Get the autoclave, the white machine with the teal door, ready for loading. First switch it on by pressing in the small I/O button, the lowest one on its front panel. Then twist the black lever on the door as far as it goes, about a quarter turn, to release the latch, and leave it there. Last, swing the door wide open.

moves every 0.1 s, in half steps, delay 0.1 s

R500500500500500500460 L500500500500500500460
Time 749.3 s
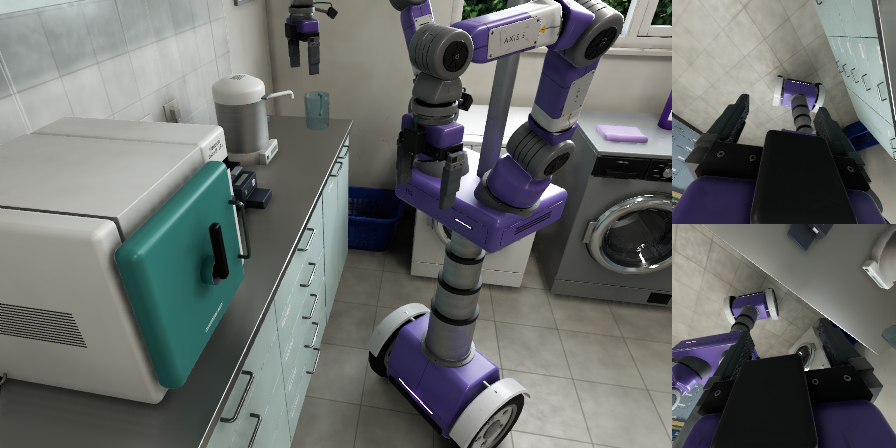C533 R476578567500600500444500583094e548530583 L537594414500600500444500583094e603534449

R497512484501502504460 L489504499502504506460
R492528461502504512460 L474512495505508517460
R487546435504508522500 L454522493507514529465
R483562415504510528460 L441526493507518538500
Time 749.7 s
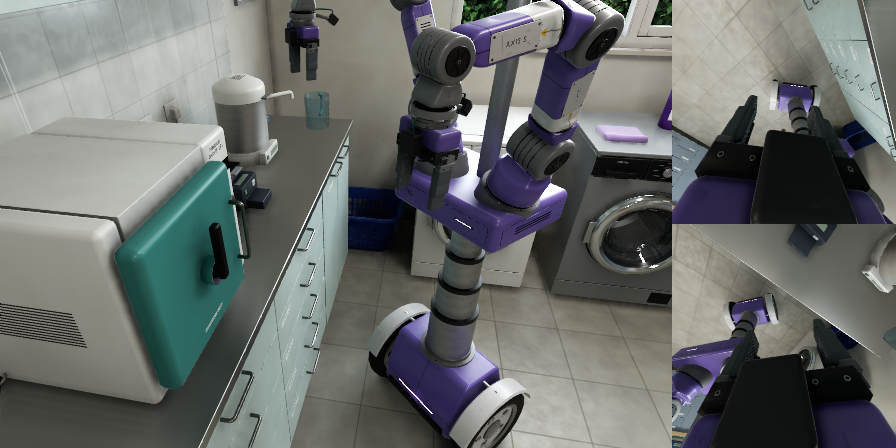C533 R475583561494600501446496584073e549530583 L533596414492600502448494585065e603535449

R481570403503510530460 L433530493507520544500
R481572401501508531460 L431530492506520546500
R483574403499506532460 L431530492504520547500
R483574403499506532461 L431528492502520548500
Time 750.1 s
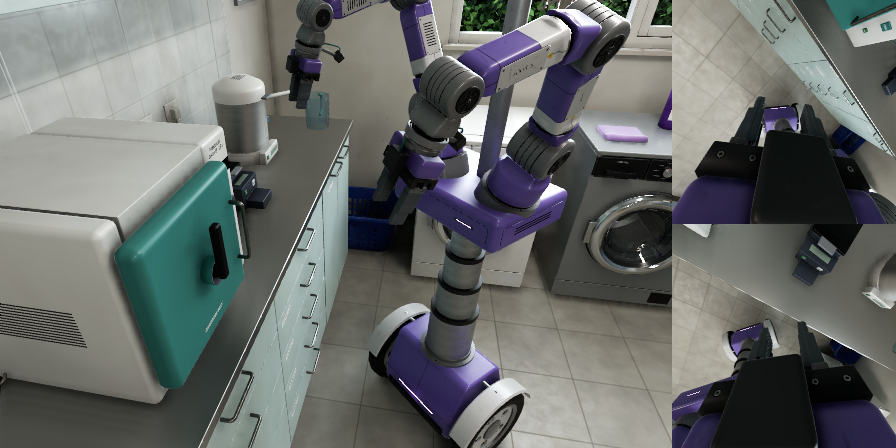C533 R471598542473596505454483587031e549529581 L519602412462592510465476591052e604536445

R483574403499506532500 L431528492500518548500
R483574401497504532500 L432530489498516549500
R483574403497502530500 L433530491499514551500
R484574405497502530500 L434528490497512551500
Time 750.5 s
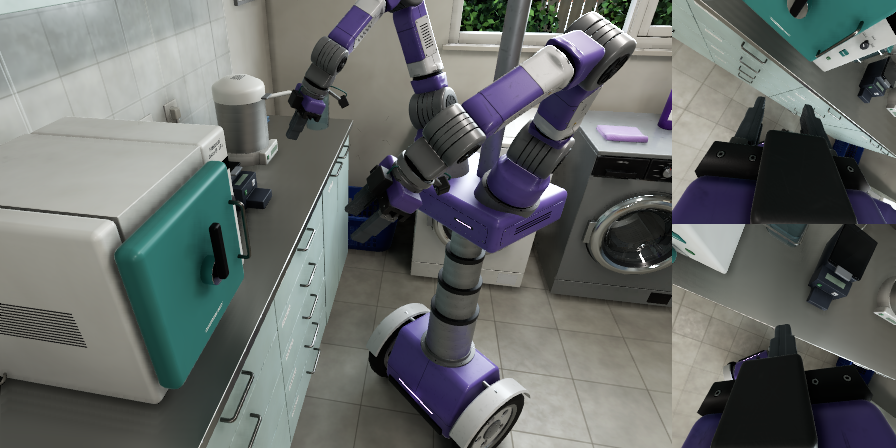C533 R468613521452588505462474589000e542529570 L504609410435574516487468594052e604541438

R484574405497502530500 L436528490494512550500
R484576405495502531500 L437528492494510548500
R482576405495500531500 L439526491494508548500
R482574405495500531500 L441522491494508548500
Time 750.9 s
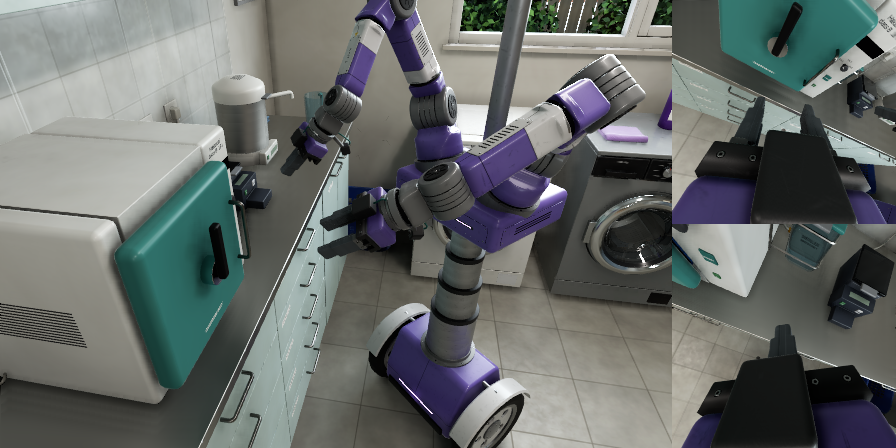C533 R464629501434575504470469590000e533533548 L491615409415549520506471595052e605555424

R483574403495500531500 L445520490492506548500
R483574403493498531500 L447520491491506547500
R482574405493498531500 L450518492492504544500
R481572408493498531500 L450518494492502544500
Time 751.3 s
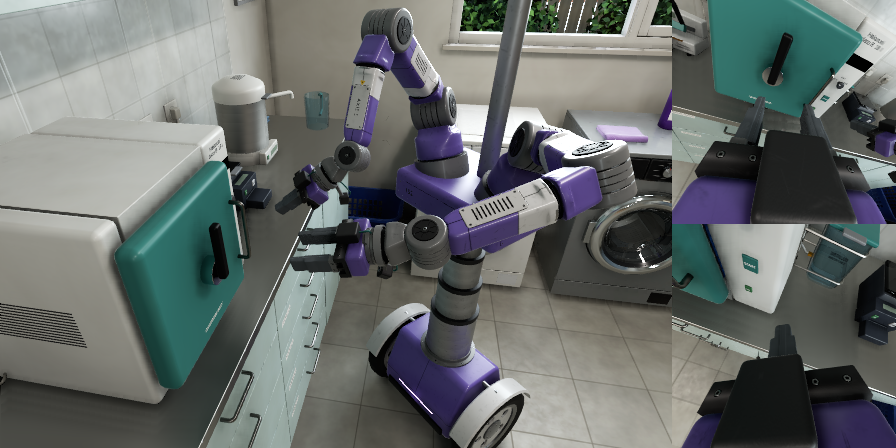C533 R461645481420560501476467591000e528546520 L479619407405520523519481596052e606583410

R480570414494496529500 L450520494490500545500
R483564422494496527500 L448520493491498547500
R483550438494496523500 L453518495492496542500
R483534457494496516500 L460514499493492533500
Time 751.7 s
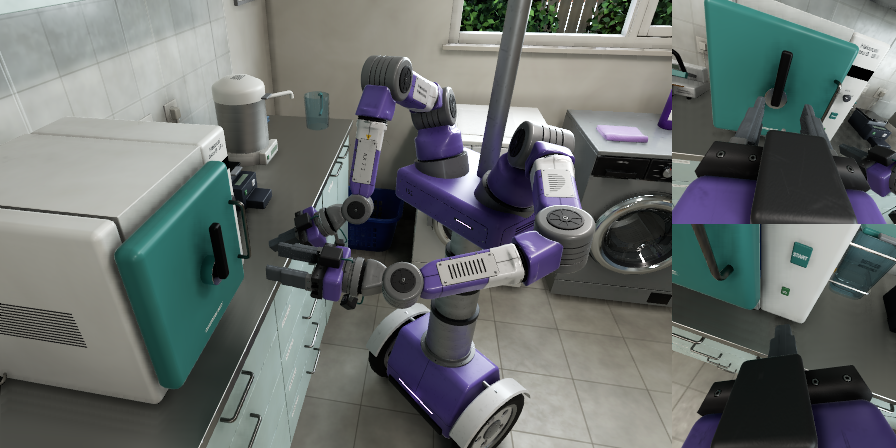C533 R458660463410543497481467593000e527567500 L468623405403489523523494597052e599614409

R485518477495496510500 L475506501496492522500
L490502501
R499500498
hold
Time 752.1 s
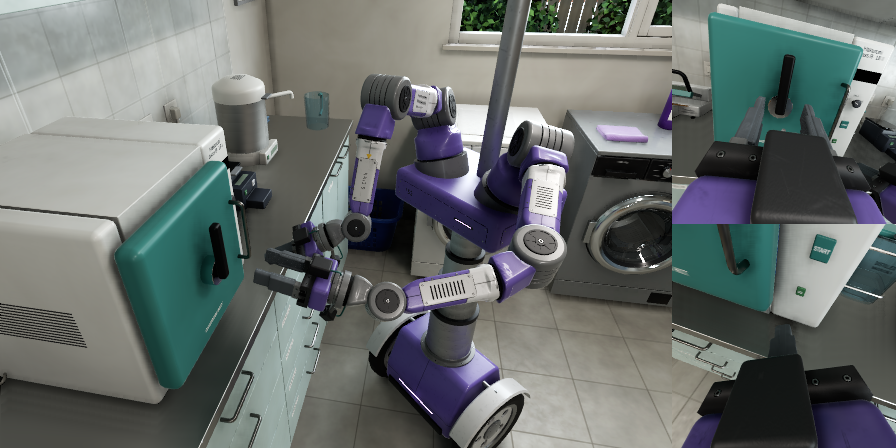C533 R456663459408538494481469593000e527576495 L464625405404477519520500598052e592628414

R499500498
R486500502 L489496503
R466500506 L475492506
R447498510 L457486509
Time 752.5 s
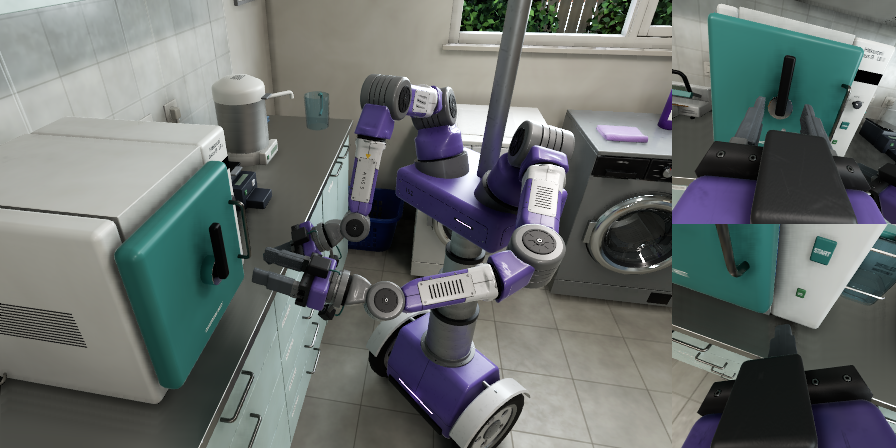C533 R454663459407537494481469593000e527576495 L463624405404477519520500598052e591628414

R437498513 L445486510
R439500512 L437484513500498500500
R445500510e482512510 L435484513
R455498509 L443486511
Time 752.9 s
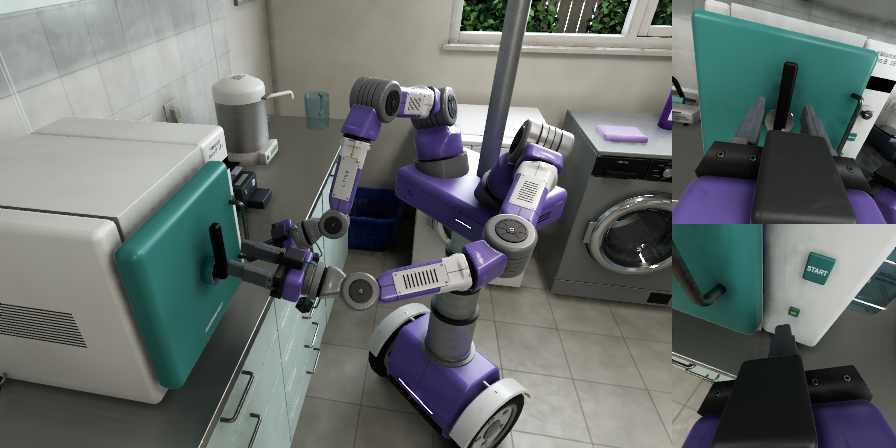C533 R441663461407538494481468593000e521579498 L451621407404477519519500598052e580625418

R466498506 L453488510
R481500506 L471492507
R492500502
hold
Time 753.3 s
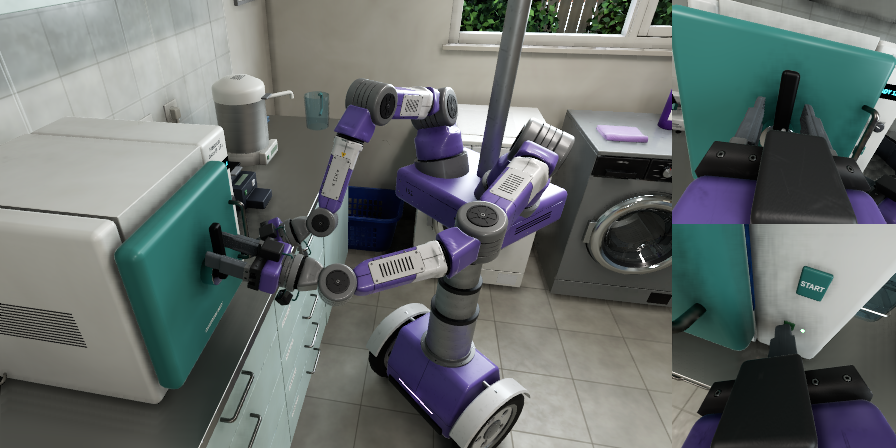C533 R436663462408538494481469593000e519580499 L442619409404477519519500598052e568622425

hold
hold
hold
L498502499
hold
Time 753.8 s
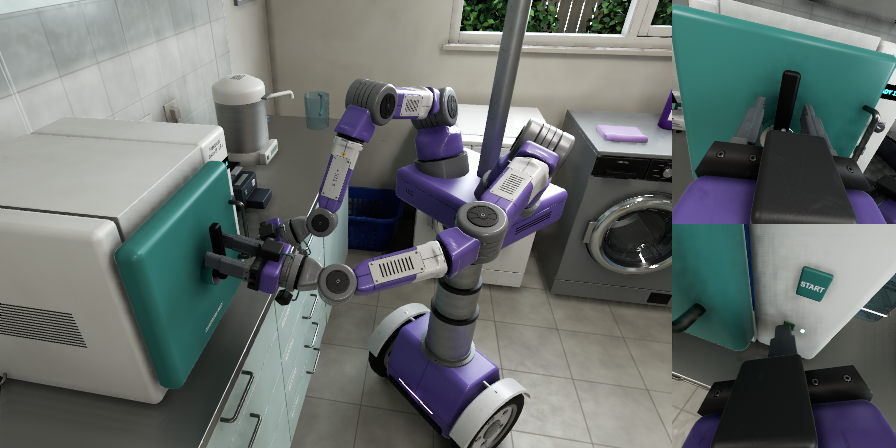C533 R436663462408538494481469593000e519580499 L442619409404477518519500598052e568622425

L496502499
hold
hold
R499500502500500500540 L498500501500500500460
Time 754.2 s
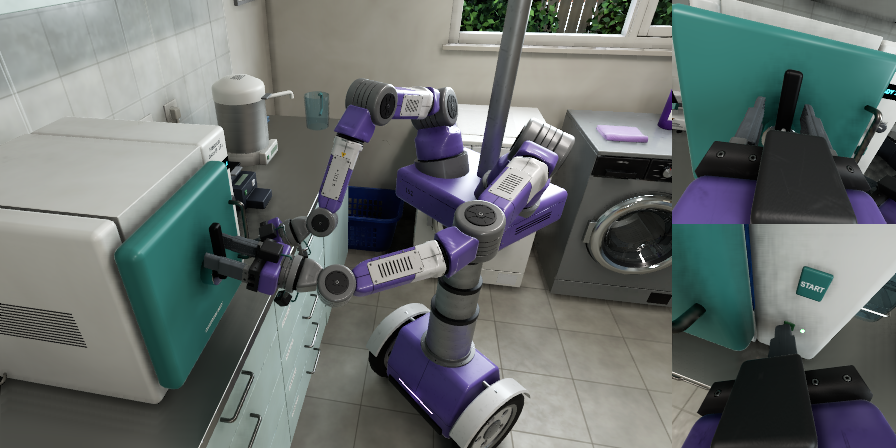C533 R436663462408538494481469593000e519580499 L442619409404477518519500598052e567621426

R516492506500500500540 L498500501500500500460
R537484512500500500540 L496500501500500500460
R549478517500502500540
R548476521500502500540 L500500500502500499500
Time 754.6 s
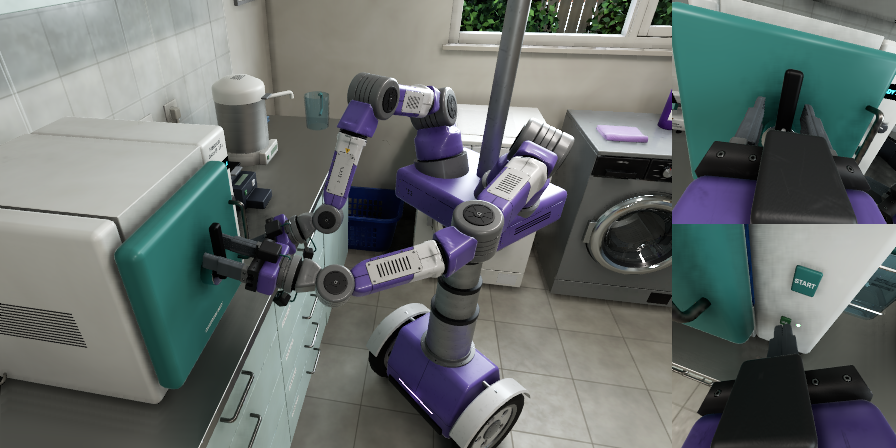C533 R441661464408538493481469593007e520577500 L441619409404477519519500598047e566621426

R540472528499502498540 L500502492513500496460
R531470534501504498540 L496502487527500494500
R524468537501504498540 L494504479541500492500
R518468538501504498536 L493506475551500489500
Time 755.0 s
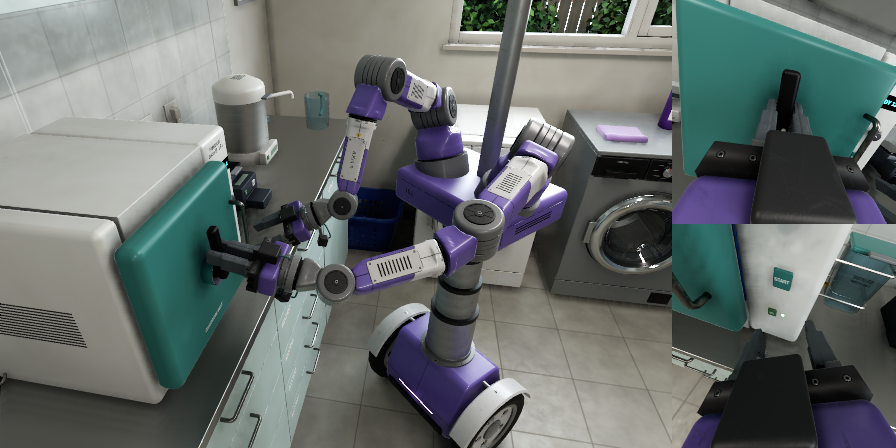C533 R449655471408539495482469593065e524568502 L441619408404478516519486597022e566621426

R515468542499504498500 L494510473555500490500
R511468545499506498500 L494512475557500489500
R506468546 L494514475557500489500
R503468545501504498500 L493516477557500487500
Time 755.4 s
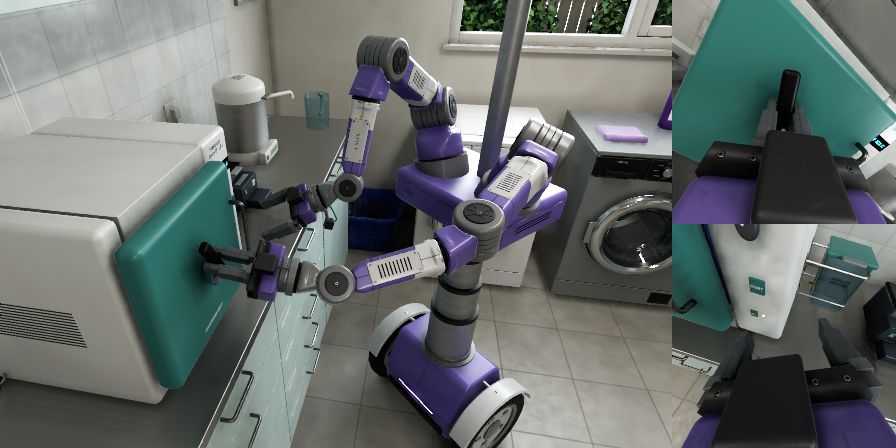C533 R452647480408540498484469594094e525558508 L440621403402481507517448584022e567621426

R501468546501504498500 L494518479557500487500
R501470544499504498500e510464533 L494520481557500487500
R497474539499504498500 L495522483557500487500
R496480528501504498500 L495522485557500487500
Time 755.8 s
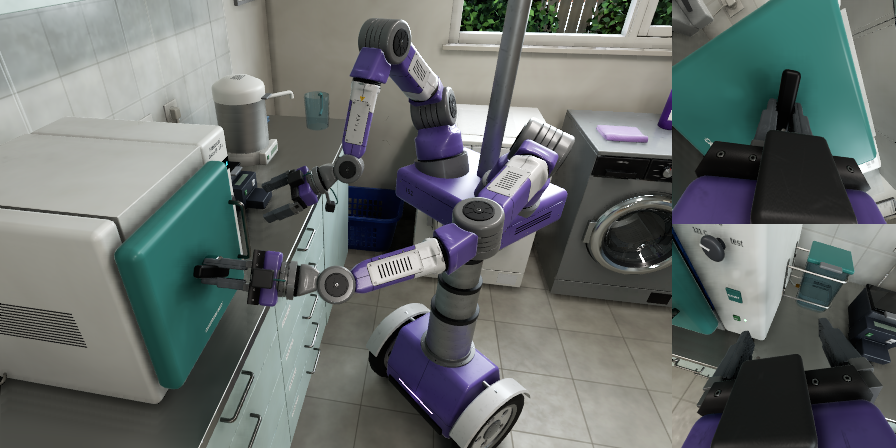C533 R453641490409541500486469594094e526550516 L440624399401487501511418557022e567620425

R498490515 L497524489557500487500
R499496504 L497524490555500488500
L498518492543500491500
L497512497527500494500
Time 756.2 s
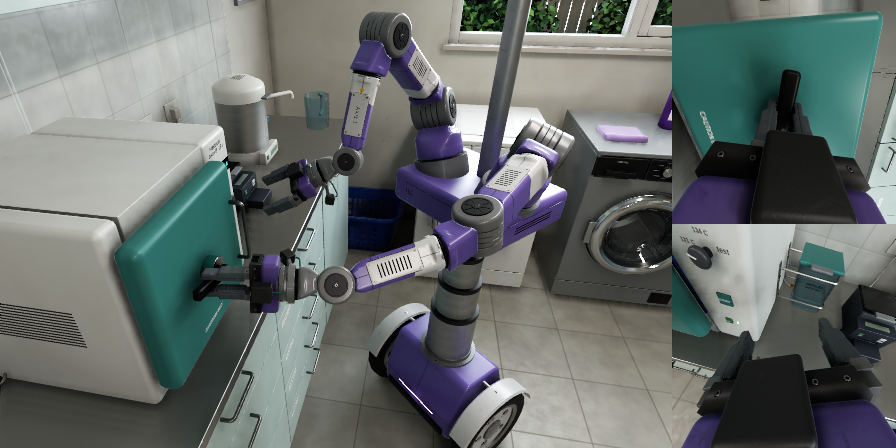C533 R452638493409542502487469594094e527547519 L439629397400495497504402521022e566618425

L497506497513500496500
hold
hold
R498502499
hold
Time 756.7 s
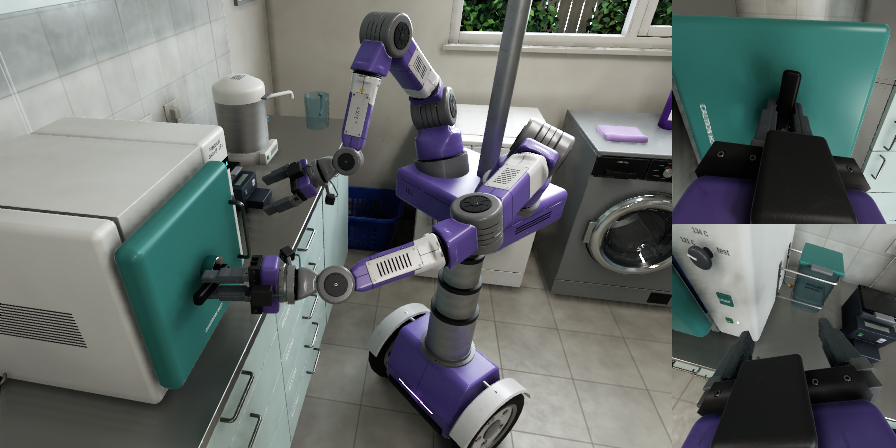C533 R452638493409542502487469594094e527547519 L439630397400496497503401515022e566617425

R498502499
R497502497
hold
R498502499
hold
hold
L498504499506500498520
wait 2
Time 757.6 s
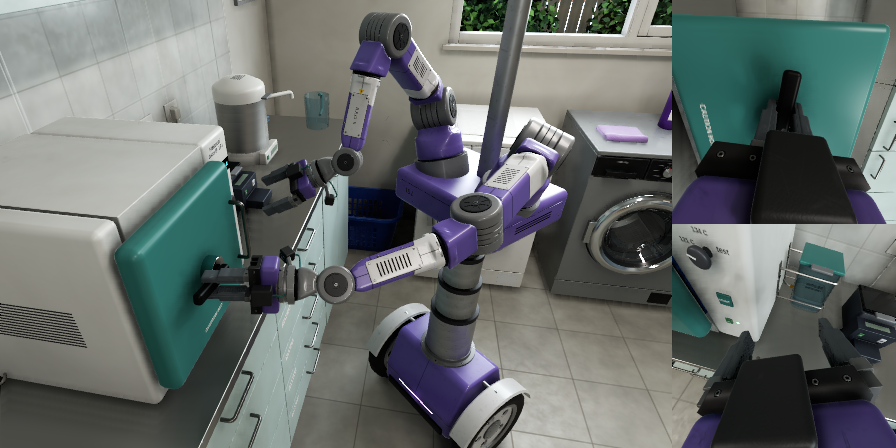C533 R452639492409542502487469594094e527548519 L439630397400496497503401515022e566617425

hold
hold
L498500501504500499500
hold
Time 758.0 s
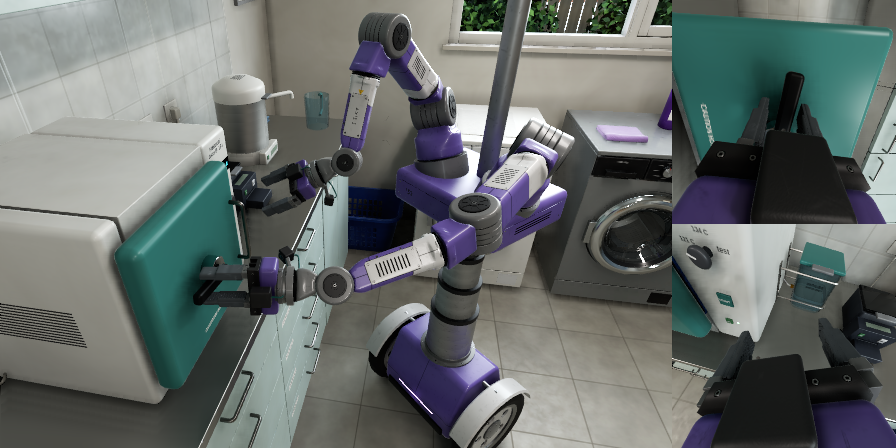C533 R452639492409542502487469594094e527548519 L439630396400497497503401513042e566617425

hold
L508502500
L523502501
L541500504491500497500
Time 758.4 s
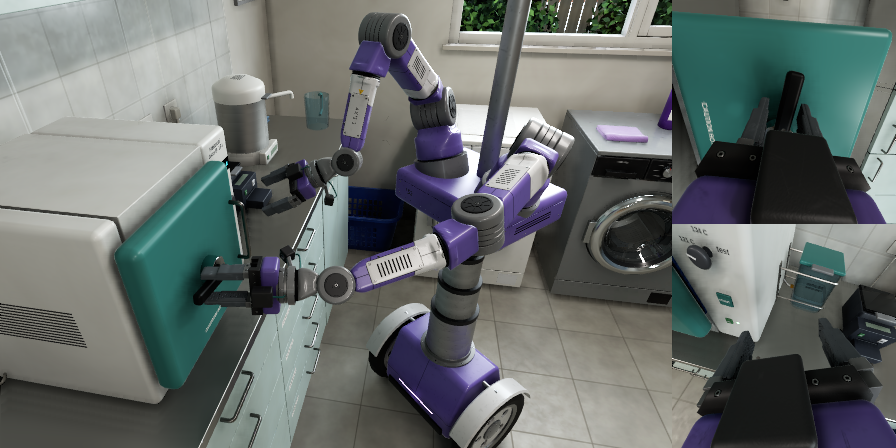C533 R452639492409542502487469594094e527548519 L440630397400497497502401512042e567617425

L558500512475504493500
L561496528459508489500
L554492546446508487500
L542490565439510485500
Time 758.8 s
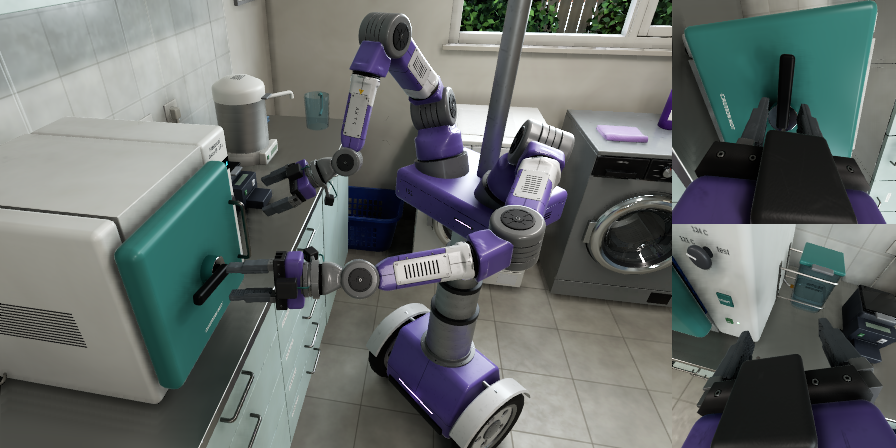C533 R452639492409542502487469594094e527548519 L451630401400503500497406533042e581618415

L535488573438510483500
L526486578438510483500
L519486584439510485500
L513486584439510485500e499460496
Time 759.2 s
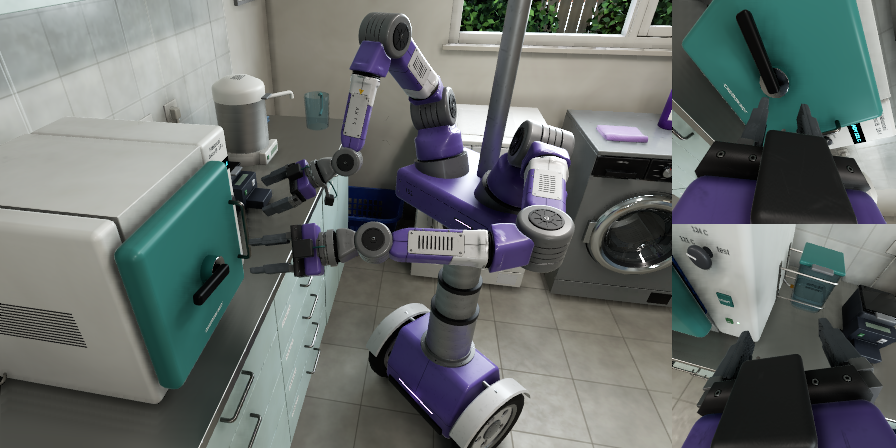C533 R452639492409542502487469594094e527548519 L458627416401516502491431572042e591616411

L504486584438508483500
L495488581438508483500
L484486578438510483500
L471492563445508485500
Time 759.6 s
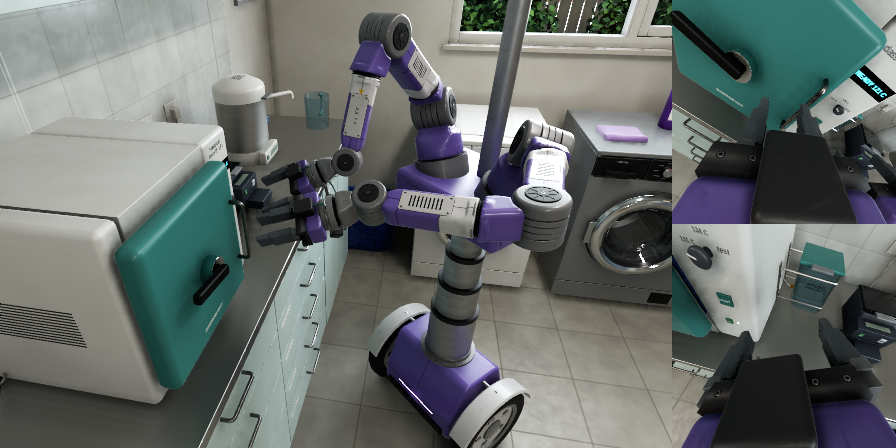C533 R452639492409542502487469594094e527548519 L459624434404528498490471595042e587605411

L452498542457506488500e435446540
L448506520472504492500
L456510507488502495500
L473510500
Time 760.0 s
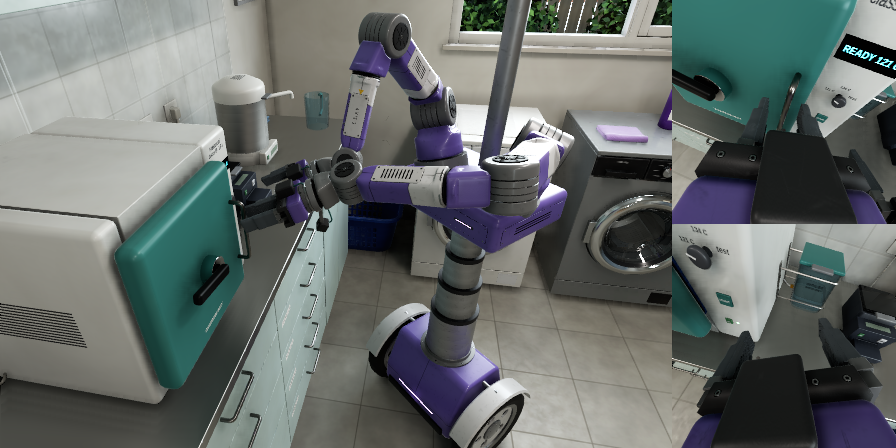C533 R452639492409542502487469594094e527548519 L449624442406534494493500600042e575592419

L489506499500500500500
hold
hold
L500500500
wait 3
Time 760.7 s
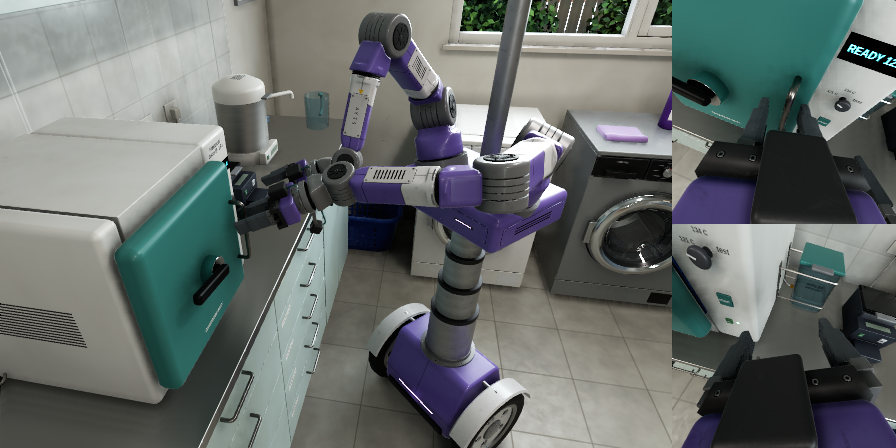C533 R452639492409542502487469594094e527548519 L447625442406534493493500600042e571593421

hold
L501498502500500500460
L501498502500500500460
L500500500500500500460
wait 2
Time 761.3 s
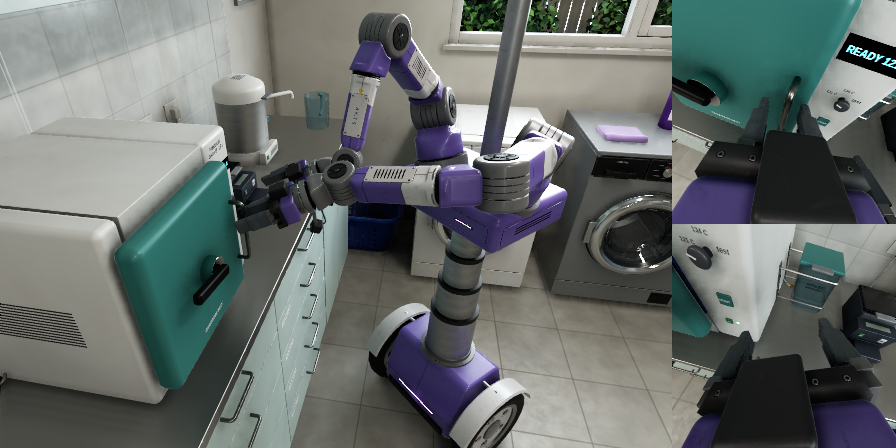C533 R452639492409542502487469594094e527548519 L447625442406534493493500600037e571592421

L500500500500500500470
hold
hold
L512500492
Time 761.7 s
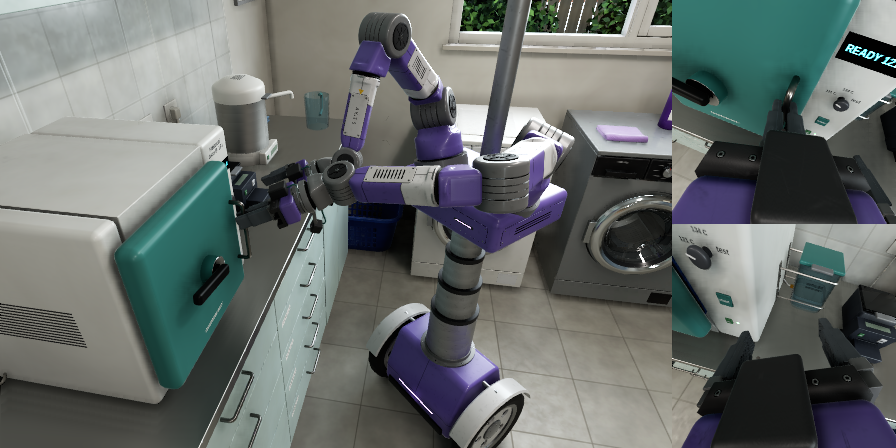C533 R452639492409542502487469594094e527548519 L447625442406534494493500600009e571592421

L533500484
L556500473500498500500
L576500460500496500500e568496463
L584500447e582494461
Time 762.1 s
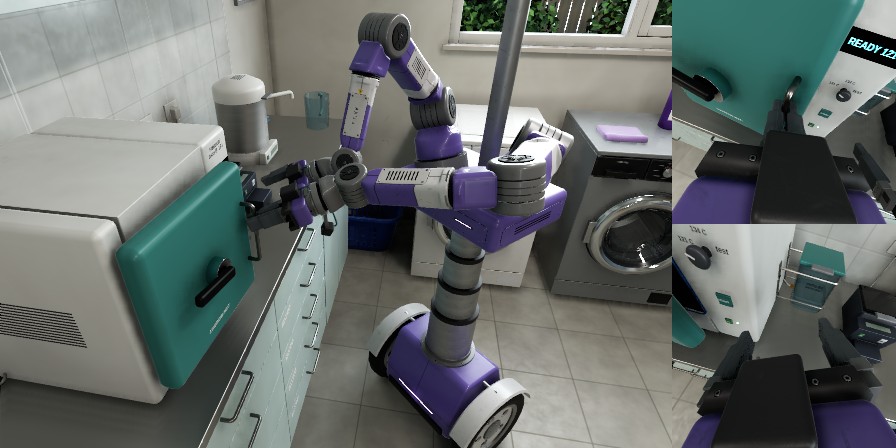C533 R452639492409542502487469594094e527548519 L455625439406534494493500600009e577592418

L584500439502496499500e586490466
L580500432502494499500e586488472
L578500424e587488478
L573500417501494498500e583484485
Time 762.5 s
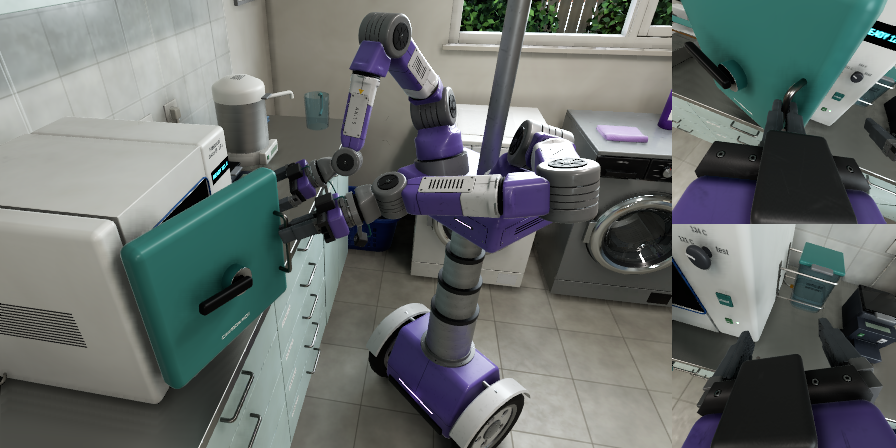C533 R452639493409542502487469594094e527548519 L473625428406534492492501600008e595590410

L566500413e579482491
L558500409502494499500
L553500405502494499500
L545500401502494499500
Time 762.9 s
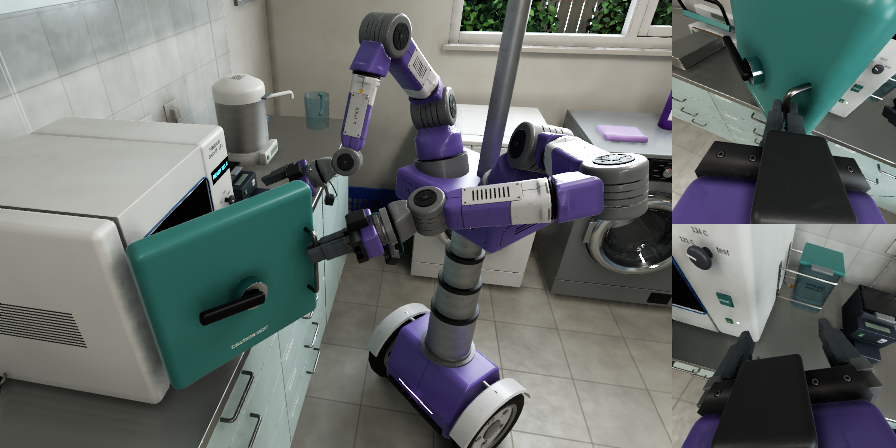C533 R452639492409542502487469594094e527548519 L487625410406534491490501600008e613588408

L538500399502494499500
L531500395
L522500393502496499500
L516500393502494499500
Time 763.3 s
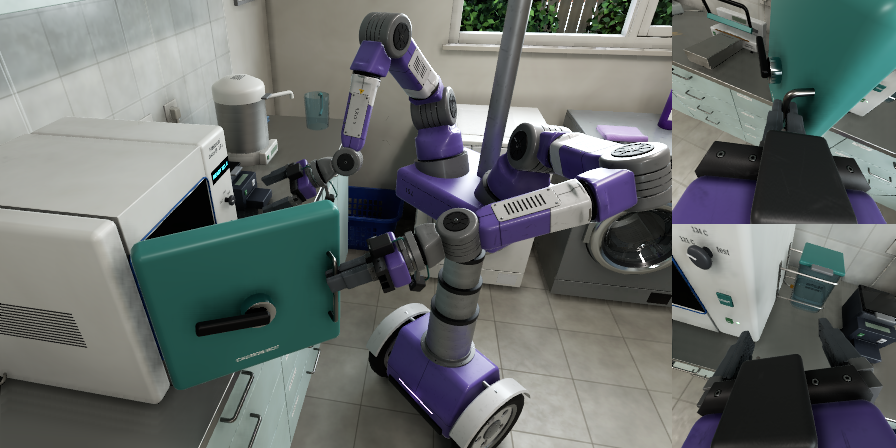C533 R452639492409542502487469594094e527548519 L496625390407534489488501599009e621584409

L507500400
L502500410502496499500
L498500423
L496500437
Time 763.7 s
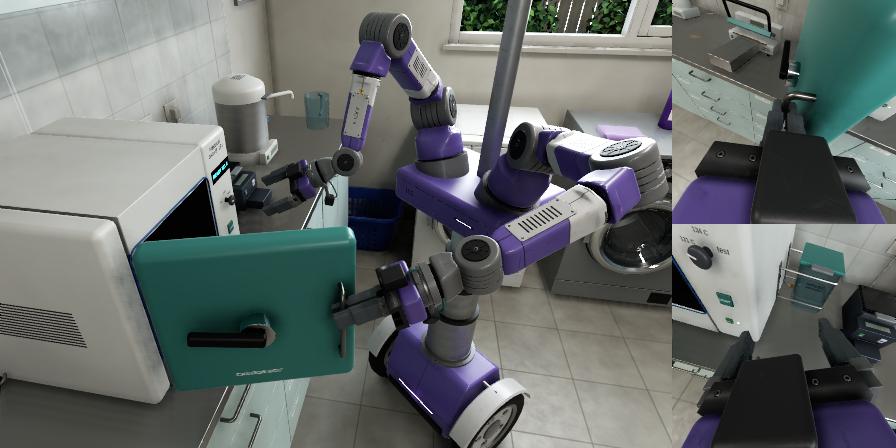C533 R452639492409542502487469594094e527548519 L498625369407533487486501599009e617582409

L495500449
L496500466501496498500
L497500484
hold
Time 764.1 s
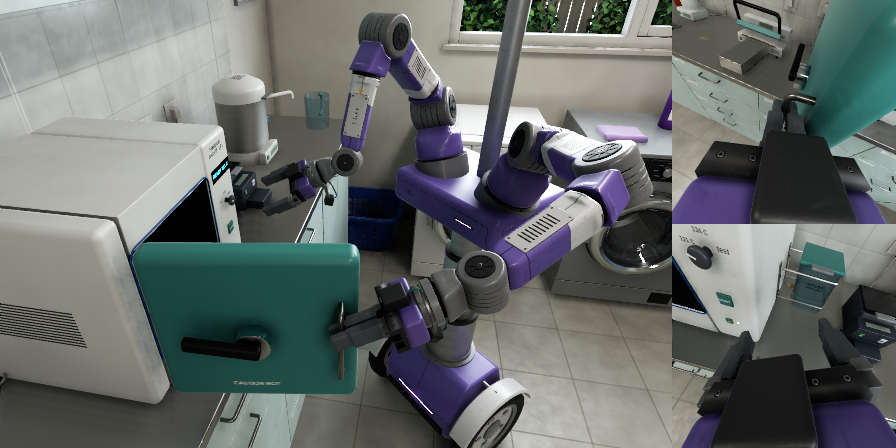C533 R452639492409542502487469594094e527548519 L497625360407534485485501599009e611584409

hold
L500500500502500499510
L500500500502500499507
hold
hold
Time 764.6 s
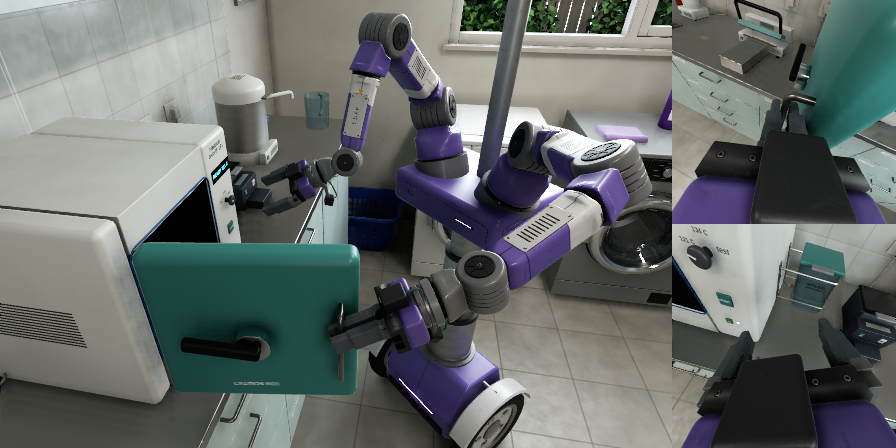C533 R452639492409542502487469594094e527548519 L497625360407534485484501599018e611583409

L505500503e501492502
L533500505e530488502
L563500508500498500500e563486502
L578498516500492500500
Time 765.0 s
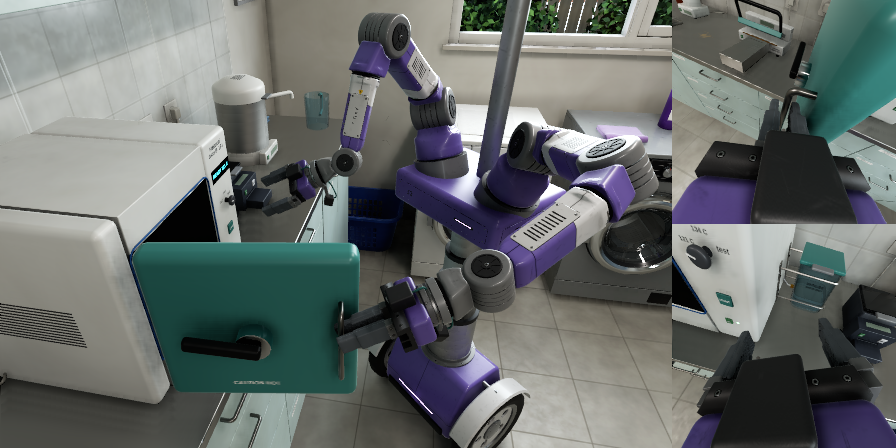C533 R452639492409542502487469594094e527548519 L501625361407534485484500599016e613582409

L572498532500484500500
L551498551500476500500
L531498568500472500500
L510498581500470500500
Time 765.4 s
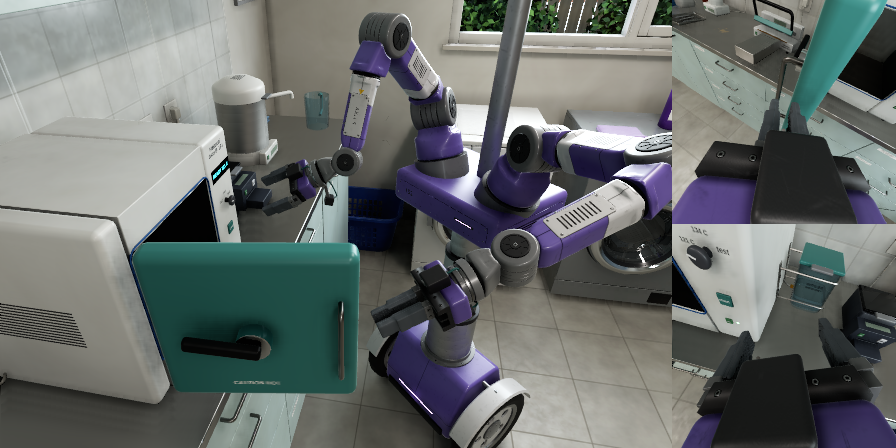C533 R452639492409542502487469594094e527548519 L515625369410534472471500596016e632581411

L491498586500468500500
L463498584500466500500e458552479
L442498570500466500500e411544477
L427500536500470500500e388532482
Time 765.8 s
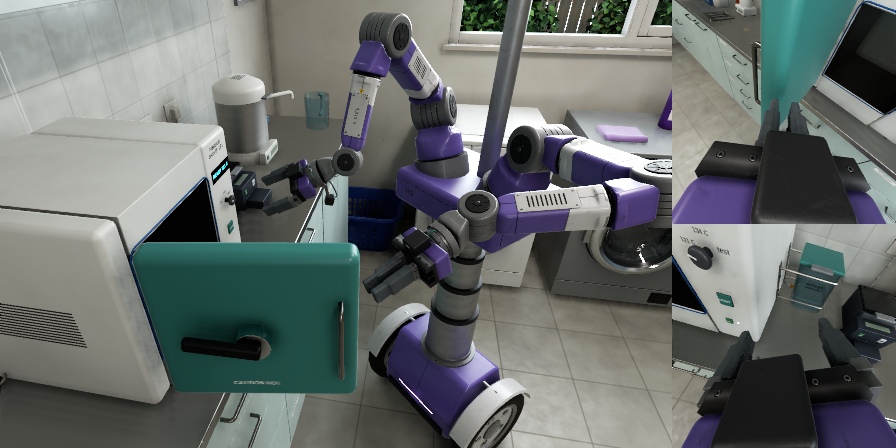C533 R452639492409542502487469594094e527548519 L511624387419534452449500586016e634591409

L427500501500476500500
L450500471500486500500
L476502455
L495502441e500506500
